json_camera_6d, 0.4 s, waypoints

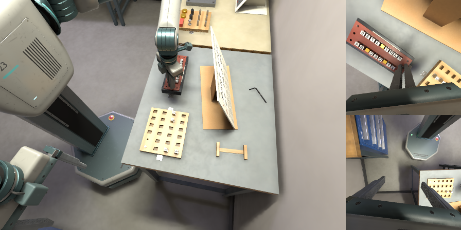R -268 190 443, 5 45 89, 37 -84 40, 128. L -6 -141 842, 5 45 89, 54 74 -41, 8. Base. Camera 1540, -5 -45 -89
{"right": {"position": [-0.268, 0.190, 0.443], "rotation": [-0.929, -0.306, 0.209, 0.367, -0.839, 0.402], "gripper": 0.128}, "left": {"position": [-0.006, -0.141, 0.842], "rotation": [0.840, -0.504, 0.203, 0.540, 0.737, -0.406], "gripper": 0.008}, "base": [0.000, 0.000, 0.000]}

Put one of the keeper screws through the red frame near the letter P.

{"right": {"position": [-0.268, 0.190, 0.443], "rotation": [-0.929, -0.307, 0.208, 0.367, -0.839, 0.401], "gripper": 0.128}, "left": {"position": [-0.007, -0.141, 0.843], "rotation": [0.873, 0.412, -0.261, -0.485, 0.792, -0.370], "gripper": 0.000}, "base": [0.000, 0.000, 0.000]}
